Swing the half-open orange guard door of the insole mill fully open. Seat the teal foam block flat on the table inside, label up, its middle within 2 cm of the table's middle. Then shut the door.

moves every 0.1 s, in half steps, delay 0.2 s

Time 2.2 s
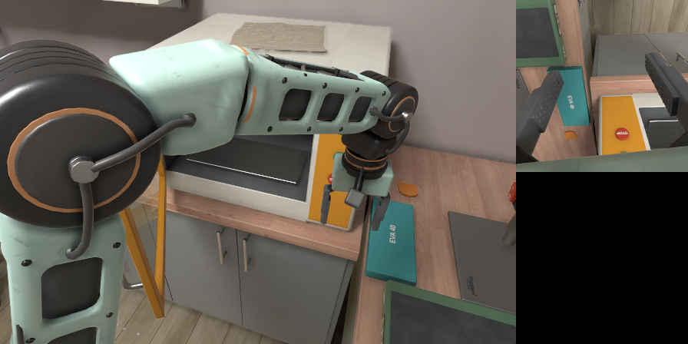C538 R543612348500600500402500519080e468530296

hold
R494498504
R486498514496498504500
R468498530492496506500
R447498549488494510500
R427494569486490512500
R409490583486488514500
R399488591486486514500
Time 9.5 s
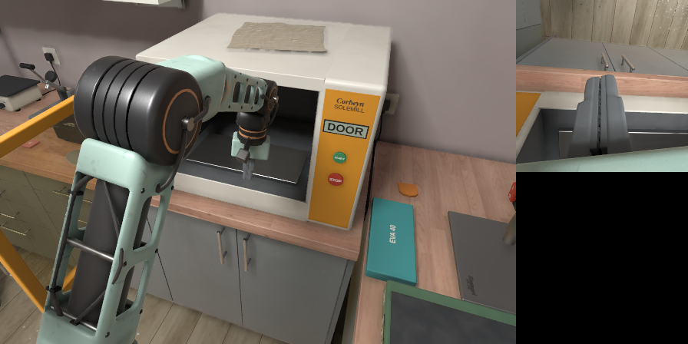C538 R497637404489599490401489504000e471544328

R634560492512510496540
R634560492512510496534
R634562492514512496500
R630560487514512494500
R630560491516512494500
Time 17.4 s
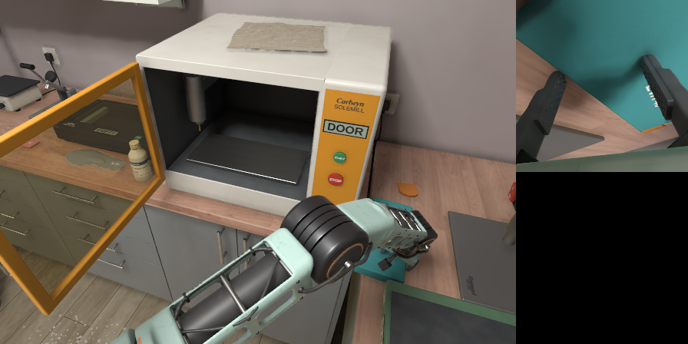C538 R603703396517593534426489566072e526598330

R480508512502500506500
hold
R484508512
hold
hold
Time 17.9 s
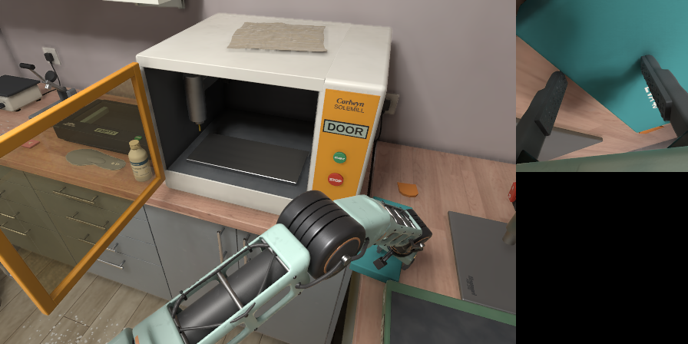C538 R602702396517593533426489567070e525597330

hold
R484502512
R484498512
R484486512504498502500
R486474512506496498500
R488462512508494492500
R488458510512492484500
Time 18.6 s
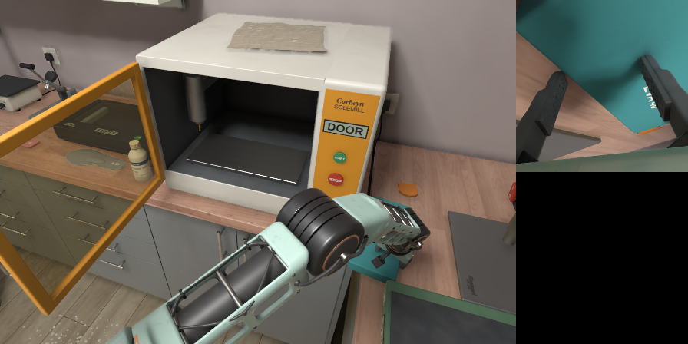C538 R600702397516593534426489566069e525596330

R482462510514488474500
R476466510516486466500
R470470512516484460500
R464474512514486458500
R458478512513488456500
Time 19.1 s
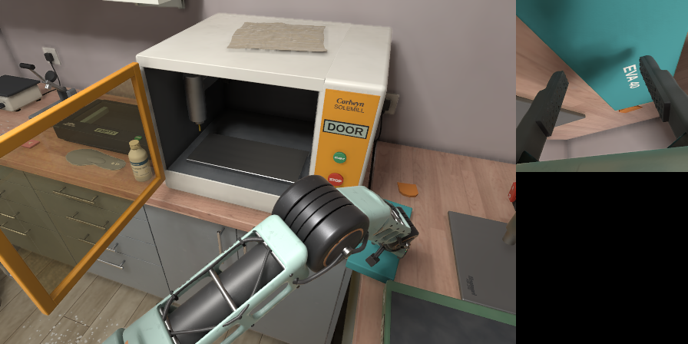C538 R597694400528586544420495560068e523586326

R454484511509490454483
R450488509505492452500
R448494509501494452500
R446500507499498454500
R446506503495502454500
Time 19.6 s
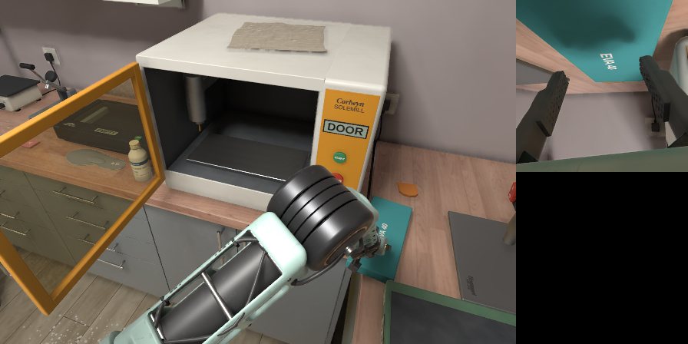C538 R587691402552568552418521553064e520577322

R448510501489506454500e441506583
R452514499485508456500e435516591
R456518497480510458500e433526593
R460520496478512460500e431534593
R464520496474514460500e431542589
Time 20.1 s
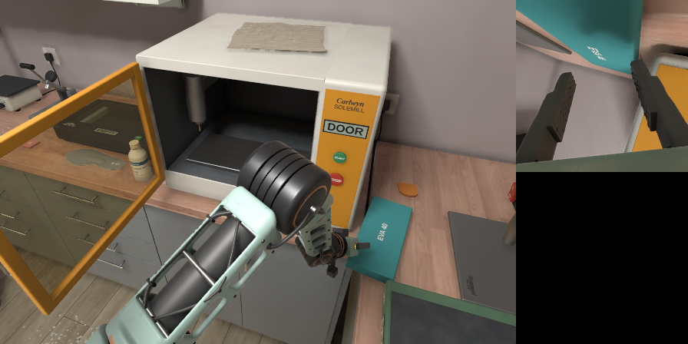C538 R577693403570553547429547553051e511577335

R468520494472516462500
R474522492470518464500
R480522492468518468500
R484522492468518470500
R488522492466518470500
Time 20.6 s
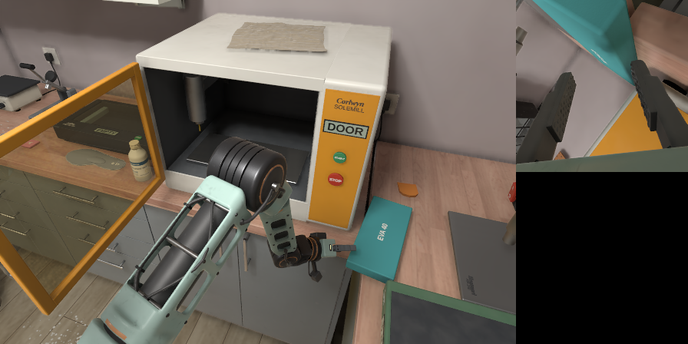C538 R570697402587538530451574547051e497585353

R492520492466520472500
R496520492466520472500
R500518492464520474500
R502518492464520474500
R506514492464520474500
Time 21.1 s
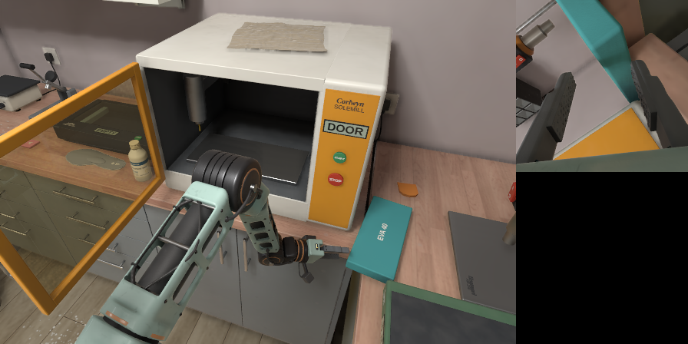C538 R568702400597524510474591532051e487599364

R508514492464520476500
R510512492466518478500
R510510494470516482500
R508506496478512486500
R504504498484508490500
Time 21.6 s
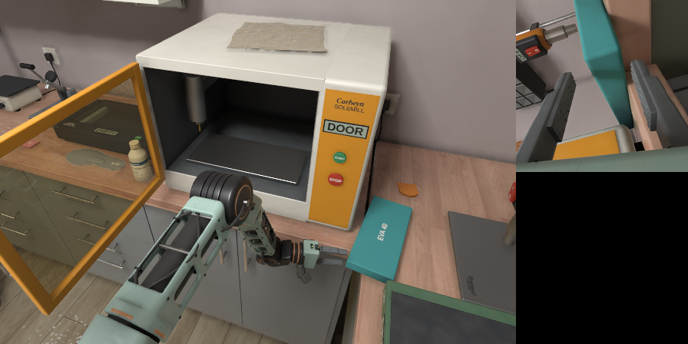C538 R570705399599507492494599509051e483615370

hold
R502500498
hold
hold
hold
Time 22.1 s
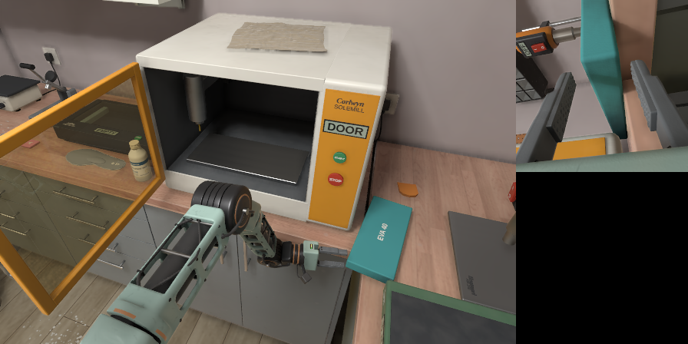C538 R571706398599500488500600500051e482623371

R504498502
R508498502500498500500
R516498504500496500500
R524500504
R534500504500494500500
R540500504
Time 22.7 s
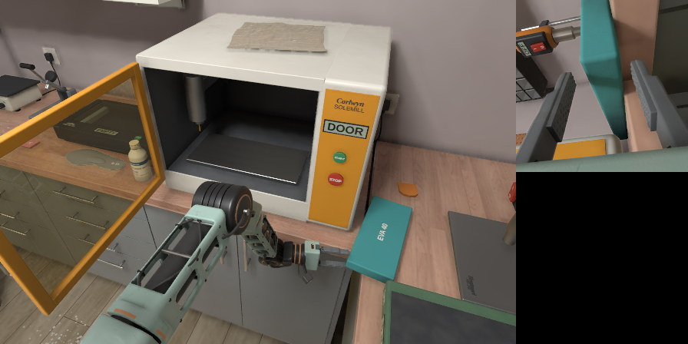C538 R572706399599500488500600500051e483623371

R540498502500496500500
R536498500
R528498498
R518498498
hold
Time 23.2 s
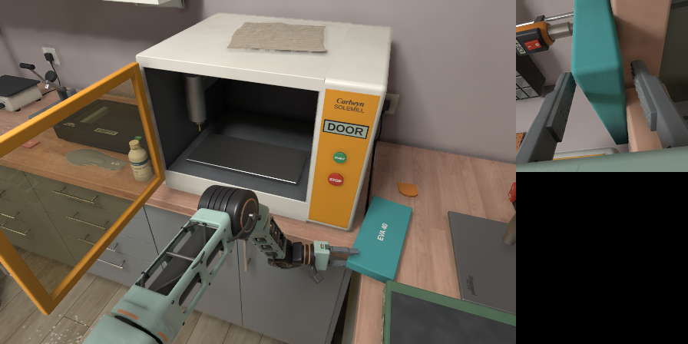C538 R580706400600500491500600500051e486625369

R504500500
hold
R502500498500500500471
R500498498
hold
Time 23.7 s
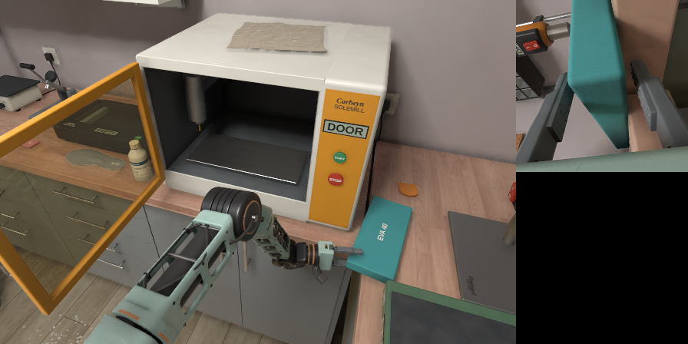C538 R582706399600500491500600500051e487625369

hold
hold
hold
hold
hold
hold
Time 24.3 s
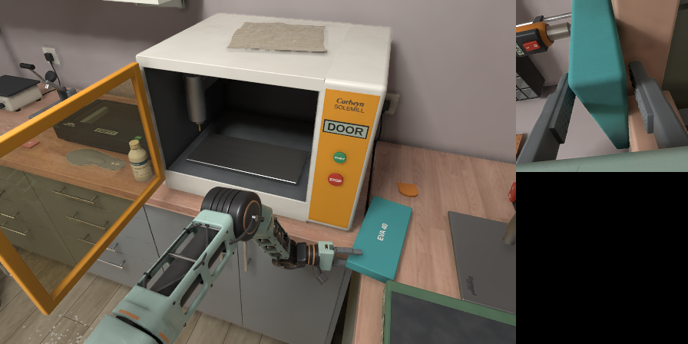C538 R582706399600500491500600500038e487625369

hold
R500494500
R500490500
R500484500
R500476500502500498490
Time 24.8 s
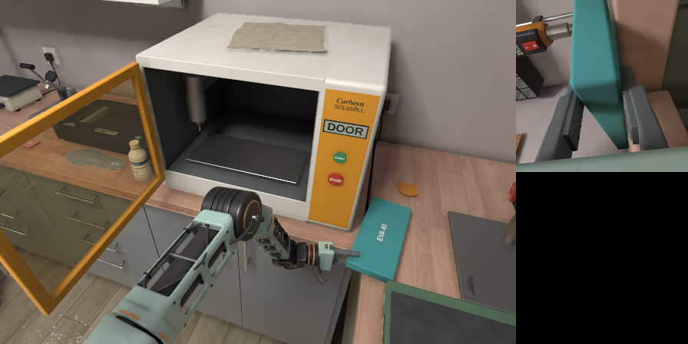C538 R582705399600501491499600499029e488625369

R500472500
R500474498
R500478498
R500486500504500496500
hold
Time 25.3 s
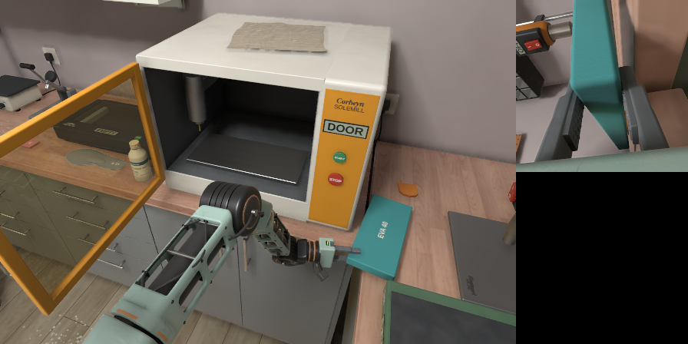C538 R582702399600501491499600499029e487621369

R498496498504500494500
Re506502498
hold
R500496500
hold
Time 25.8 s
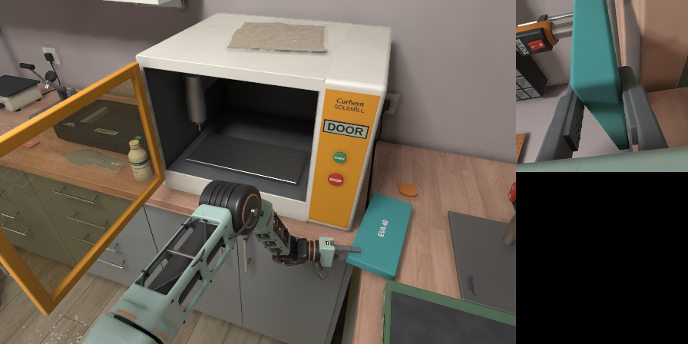C538 R582701399600500491500600500028e487621369

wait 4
R500494498
hold
hold
R498496498
hold
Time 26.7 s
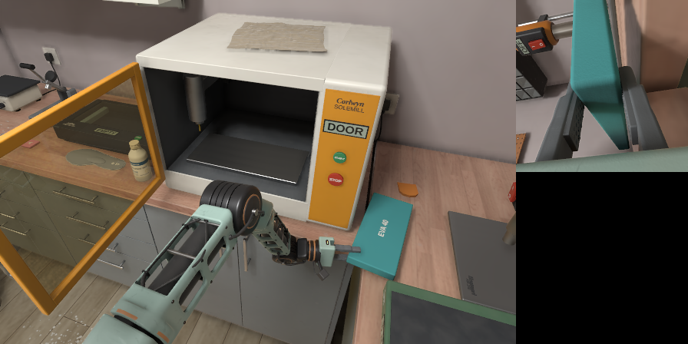C538 R582701399600500491500600500028e488620369

hold
R500488498
R500478498
R500460500
R498446498
R496426494
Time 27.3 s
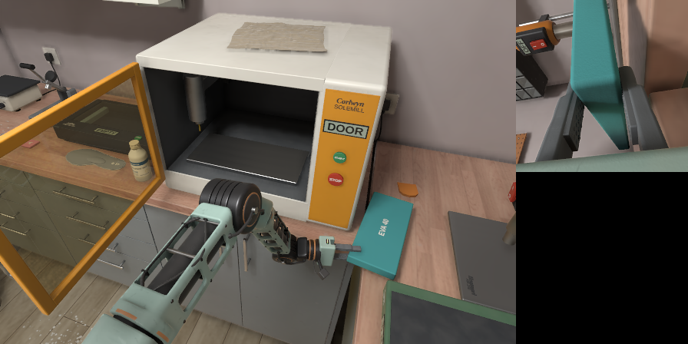C538 R582698399600500491500600500028e487618368

R490414484502504496500
R480400470502508496500
R471396454502512496500
R457396435504514496500
R445400421504518496500e474390470
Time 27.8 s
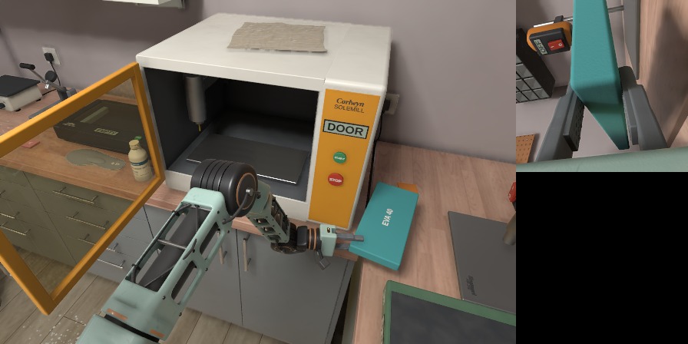C538 R580683396599500489500600500028e485605367

R431412409504520496500e470396468
R419428403502520496500
R407450399502518496500
R397466401500514496500
R389480405500512498500
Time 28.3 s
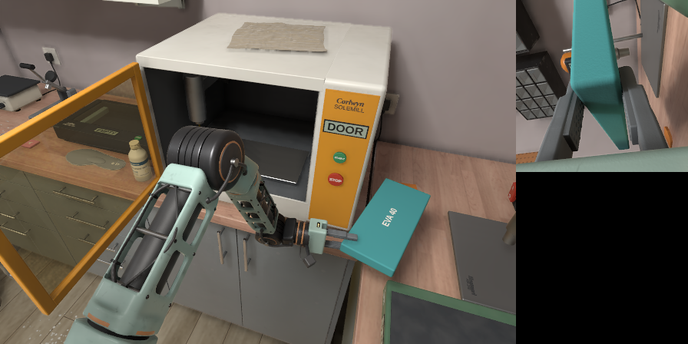C538 R567665379597500477500600501028e479583361

R385488411
R379494421
R373496433502498496500
R367498446502492496500
R364498460502486496500
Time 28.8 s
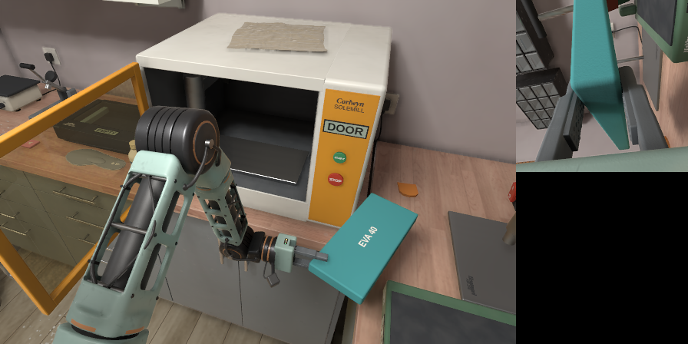C538 R544662361596500471500600500028e469572358

R362498482500478496500e428484505
R362498500500472496500e424488507
R368498526500464498500
R375498547502458498500
R389498571502454496500
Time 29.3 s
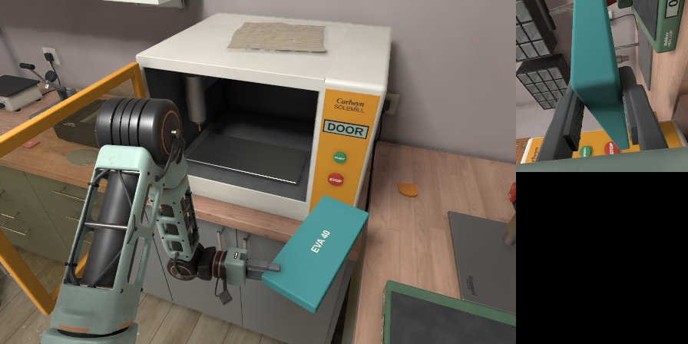C538 R515662356599500485500600500028e455568359

R403500587502452496500
R423500603502452496500
R439500615502452498500
R457498626502452498500e484496500
R470496636502452498500
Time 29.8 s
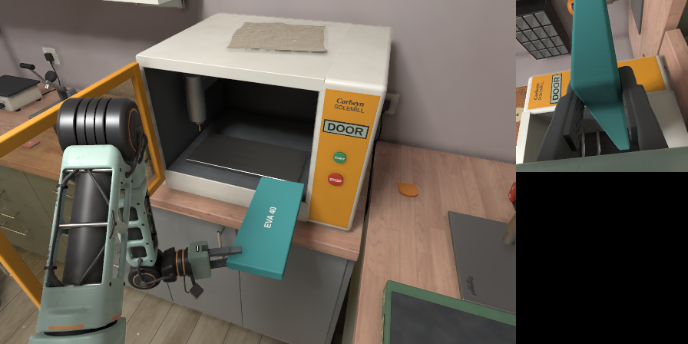C538 R494662373598499519501600500028e439568359

R484496642502452498500
R496496648504452498500
R506496650504452498500
R514496650504452498500e534506510
R524498650504452498500
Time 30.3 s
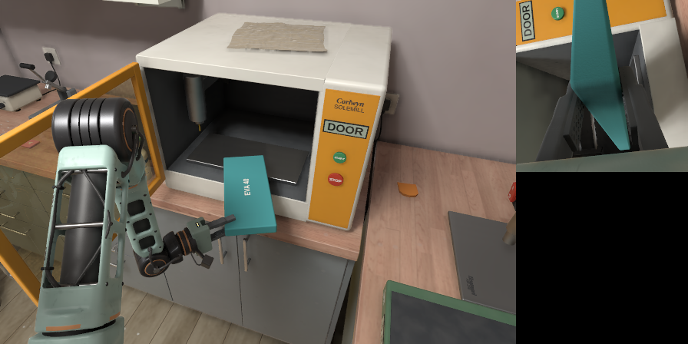C538 R489662405583500555501600500028e438569360

R530500648502454498500
R534508646502454498500
R534514640502454500500
R537524626504458500500e558546527
R533530608504464500500
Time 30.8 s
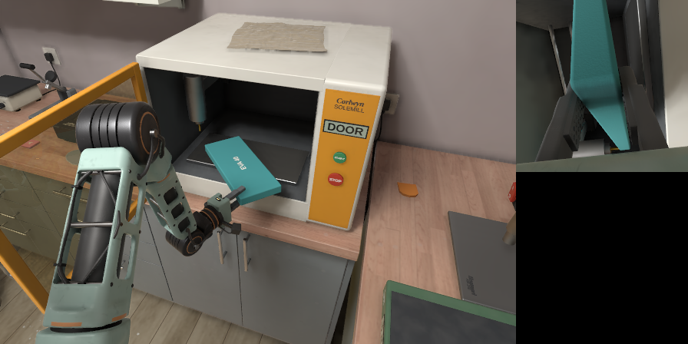C538 R495663436559500581502600499028e446573363

R527530578504472500500
R517524552504480500500
R510512526
hold
hold
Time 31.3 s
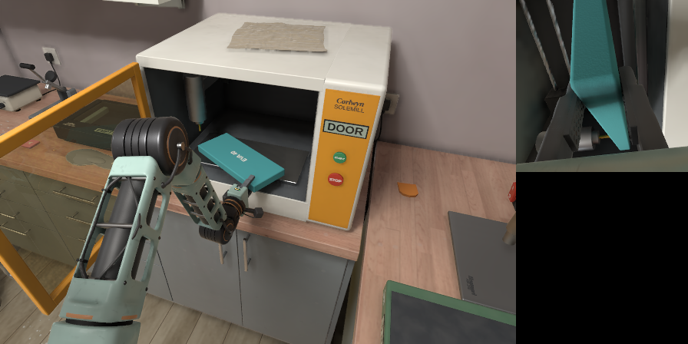C538 R499669453542499591502600500028e454582367

hold
R504496500504500504500
hold
R502496500504500504500
hold
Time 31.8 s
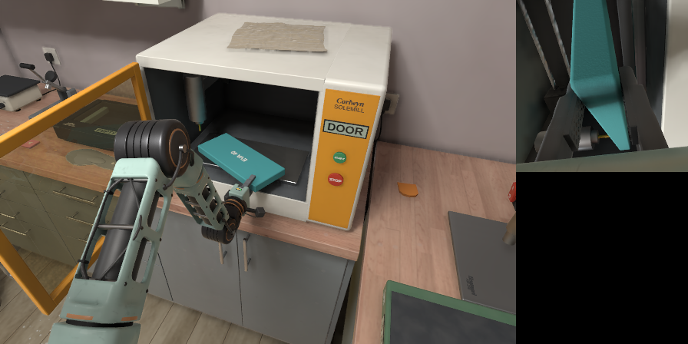C538 R500670453541500591501600500028e455583368

hold
R498498498504500502500
R500502498
R500508498
R502512498
R502516498
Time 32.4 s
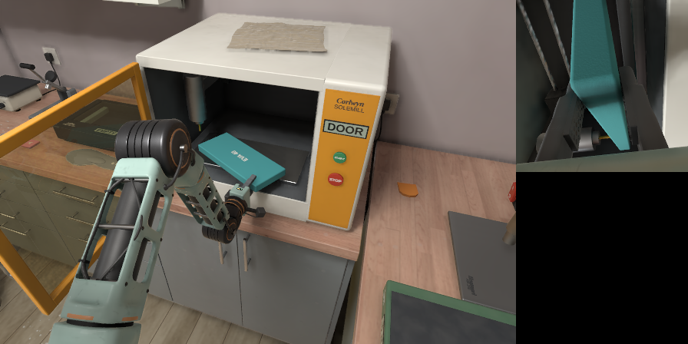C538 R500670453542500591500600500028e455583368

R502518498
R502518498
R500514500
R500508500
hold
